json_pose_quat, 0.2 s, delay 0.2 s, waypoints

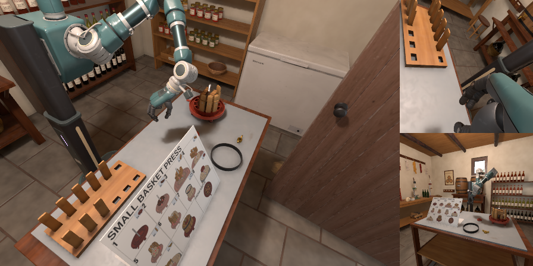R 66 -451 993, 2 3 -100, -73 68 1, 28, tips 15 25 124, 24 68 125, 7 69 126, -10 40 66, -22 39 59. Base. Camera -419 -841 1549, 64 27 -72, 46 -88 8
{"arm": {"position": [0.066, -0.451, 0.993], "rotation": [0.014, -0.399, 0.917, 0.010], "gripper": 0.028, "thumb": [0.015, 0.025, 0.124], "index": [0.024, 0.068, 0.125], "middle": [0.007, 0.069, 0.126], "ring": [-0.010, 0.040, 0.066], "little": [-0.022, 0.039, 0.059]}, "base": [0.000, 0.000, 0.000]}

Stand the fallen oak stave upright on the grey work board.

{"arm": {"position": [-0.047, -0.421, 0.985], "rotation": [0.010, -0.243, 0.970, 0.007], "thumb": [0.015, 0.026, 0.124]}}
